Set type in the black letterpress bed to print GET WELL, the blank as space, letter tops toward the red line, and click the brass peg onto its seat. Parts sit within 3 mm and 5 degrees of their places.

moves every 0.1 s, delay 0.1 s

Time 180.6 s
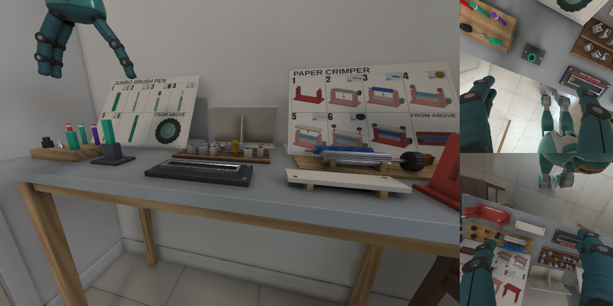C515 R535451286501600500401501487126t500425646i512574647m488574647e601414259 L424479333500600500599500513126t500575645i512426647m488426647e387433270

hold
B502498500
B508491500
B515483500
B521476500
B524472500
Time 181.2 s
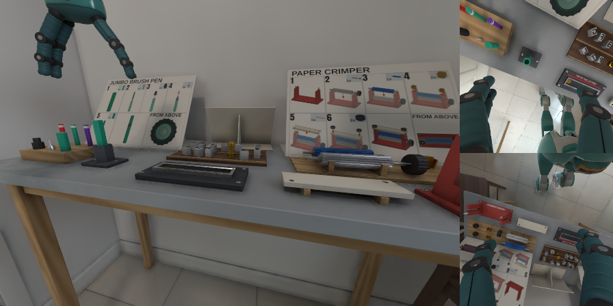C515 R540453295501600500401501487126t500425646i512574647m488574647e605415267 L428480343501600501599499512126t500575645i512426647m488426647e390435278

B525471500
B523473500
B519479500
B512486500
B505494500
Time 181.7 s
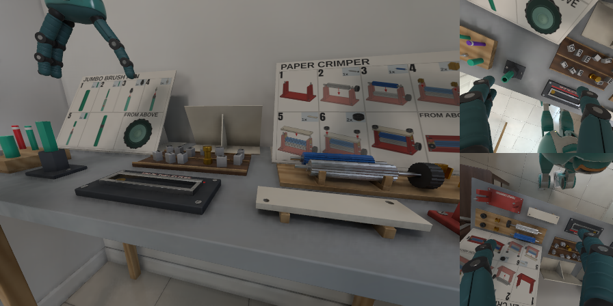C515 R544451292501600500401500487126t500425646i512574647m488574647e609414265 L432479340500600500599500512126t500575645i512426647m488426647e395433276

hold
hold
hold
hold
hold
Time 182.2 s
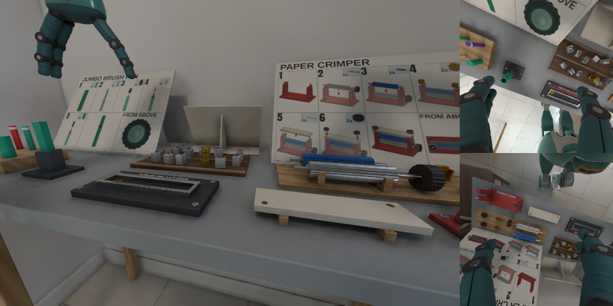C515 R542451291501600500401501487126t500425646i512574647m488574647e608414264 L431479339500600500599500512126t500575645i512426647m488426647e394433275

hold
hold
L503501499500501500500
L507502498
L513504496500503500500
L519506494500505500500
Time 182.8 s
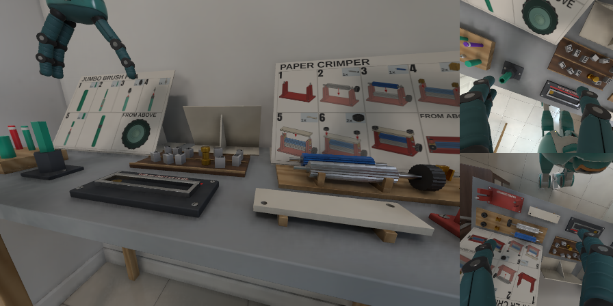C515 R539451288501600500401501487126t500425646i512574647m488574647e605413262 L430479336500600501599500511126t500575645i512426647m488426647e391433273

L525508492500506500500
L531509490500507500500
L535510489500508500500
L537510488499509500500
L537511488499509500500e514497509
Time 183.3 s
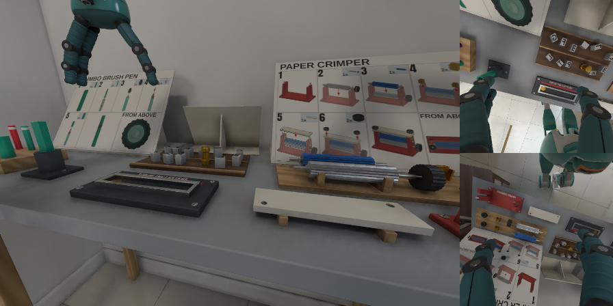C515 R539451288501600500401501487126t500425646i512574647m488574647e605413262 L444483331500600501600500499126t500575645i512426647m488426647e394433276

L537511488500509500500
L535510488500508500500
L533510489500508500500
L527508492500506499500
L521506494500505499500
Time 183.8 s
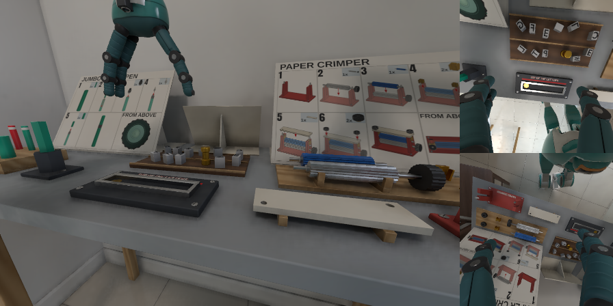C515 R539451288501600500401501487126t500425646i512574647m488574647e605413262 L464489325499600500599501483126t500575645i512426647m488426647e403433282

L514504495500504500500
L509503497
L504501499
hold
hold
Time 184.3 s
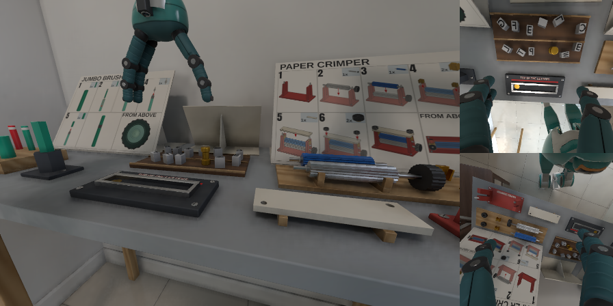C515 R539451288501600500401501487126t500425646i512574647m488574647e605413262 L471491323500600500597500477126t500575645i512426647m488426647e407433285

L499500501500501500500t500492500i500509500m500509500
L499500503500503500500t500488500i500512500m500512500
L498500506500505500500t500489500i500511500m500511500
L497500508500507500500t500491500i500511500m500511500
L495501510500510500500t500493500i500511500m500511500
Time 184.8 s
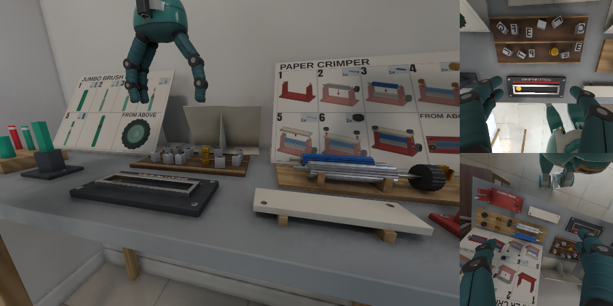C515 R539451288501600500401501487126t500425646i512574647m488574647e605413262 L471491324500600500596500472107t500563646i512439647m488439647e407434285

L494502512500512500500t500494500i500511500m500511500
L494504514500513500500t500494500i500511500m500511500
L495507514500513500500t500494500i500511500m500511500e501504502
L495509514500513500500t500493500i500511500m500511500
L494510514500513500500t500492500i500511500m500511500
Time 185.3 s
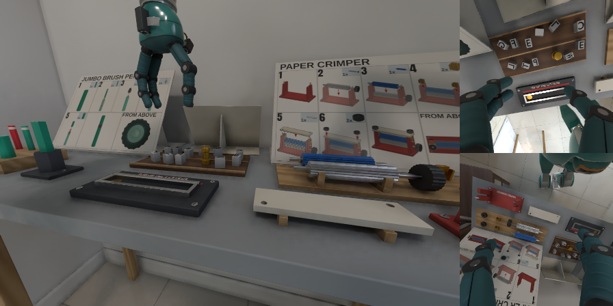C515 R539451288501600500401501487126t500425646i512574647m488574647e605413262 L467494332500600500585500448077t500552646i512457647m488457647e408437287

L493510514500513500500t500491500i500512500m500512500
L494510514500513500500t500491500i500512500m500512500
L495510513500513500500t500491500i500505500m500505500
L494511514501513500500t500490500i500506500m500506500
L494510514501513500500t500489499
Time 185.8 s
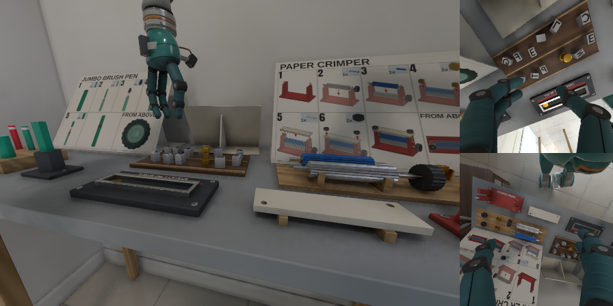C515 R539451288501600500401501487126t500425646i512574647m488574647e605413262 L464499339500600500571500430053t500540646i512470647m488470647e409442289

L494510514500513500500t500497499i500504499m500504499
L494510514500513500500t500486497i500512497m500512497
L494511514500513500500t500497500i500501500m500501500
L495510514500513500500t500487497i500508498m500508498
L495511514500513500500t500501501i500495501m500495501
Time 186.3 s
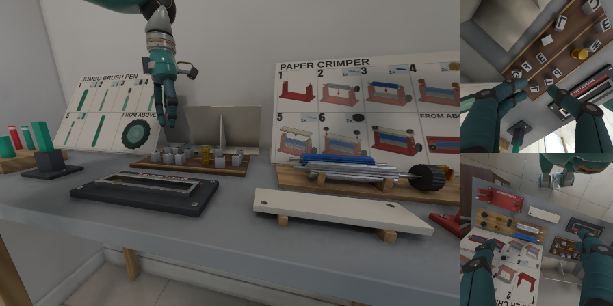C515 R539451288501600500401501487126t500425646i512574647m488574647e605413262 L460506348500600500549500413030t500526644i512478646m488478646e411448292

L494511514501513500500
L494510513501513500500
L495510512500512500500e506505504
L496510511500511499500e505503503
L496510510500509499500e504506502
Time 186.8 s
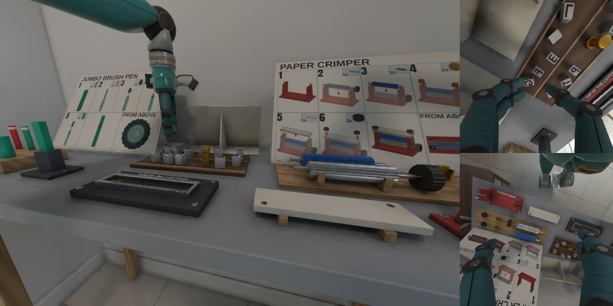C515 R539451288501600500401501487126t500425646i512574647m488574647e605414262 L458512355500600500527500404036t500527645i512474646m488474646e414452294

L497510507500506500500
L499509503
L499510501
L499506501
L500504500
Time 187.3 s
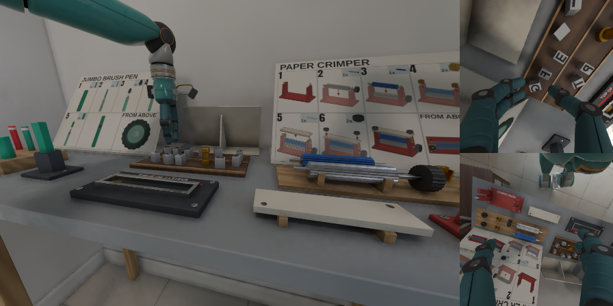C515 R539451288501600500401501487126t500425646i512574647m488574647e605413262 L457517357500600500522500402036t500527645i512474646m488474646e415455295

hold
L500501500500501500500
L500500500
hold
L499500500t500496500i500504500m500504500
L497504500t500488500i500512500m500512500
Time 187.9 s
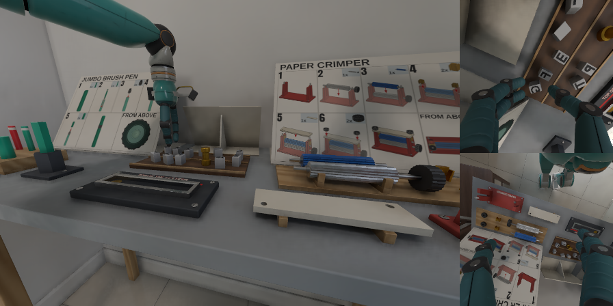C515 R539451288501600500401501487126t500425646i512574647m488574647e605413262 L457517357500600500521500402036t500527645i512474646m488474646e415455295

L495509500
L496512500t500497499i500502499m500502499
L499513500t500498500i500502500m500502500
L500510500t500498500i500502500m500502500
L500506500t500494499i500505499m500505499
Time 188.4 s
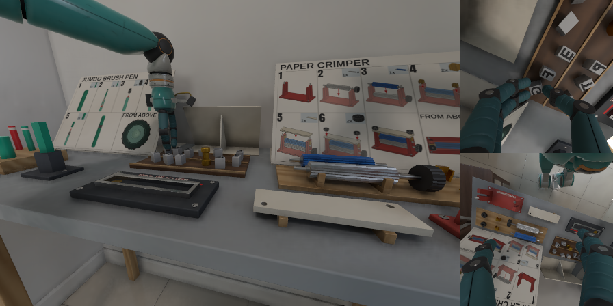C515 R539451288501600500401501487126t500425646i512574647m488574647e605413262 L455522357500600500521500402018t500518645i512483646m488483646e414458295

Lt500493497i500505498m500506498
L500502500t500492497i500505498m500507498
Lm500508498
L500500500
L500497500
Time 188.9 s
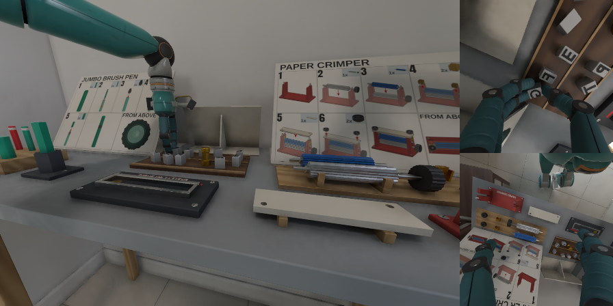C515 R539451288501600500401501487126t500425646i512574647m488574647e605413262 L455523357500600500521500402012t500516645i512490644m488483647e414459295

L500492500m500509497
L500485499500501500500
L502480496500502500500
L506483488500504500500
L511489480500508500500e491487494
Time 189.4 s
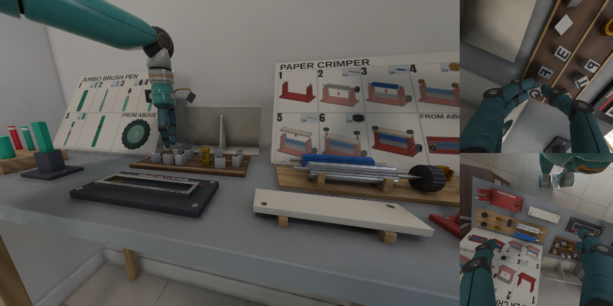C515 R539451288501600500401501487126t500425646i512574647m488574647e605413262 L455518356500600500520500402012t500515645i512490644m488483647e413456294

L515495469500513500500
L520498460500516500500
L522499455500518500500
L523499453500519500500
L523500453499518500500e497494497
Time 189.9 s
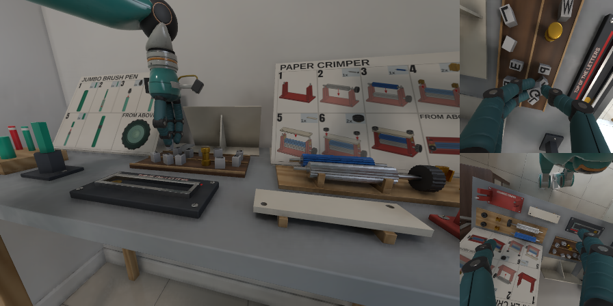C515 R539451288501600500401501487126t500425646i512574647m488574647e605413262 L466515335500600501491501400012t500515645i512490644m488483647e406451290

L523500453499518500500e500492498
L523500453499519500500
L522500454499519500500
L520500460500516500500
L516500468500513500500
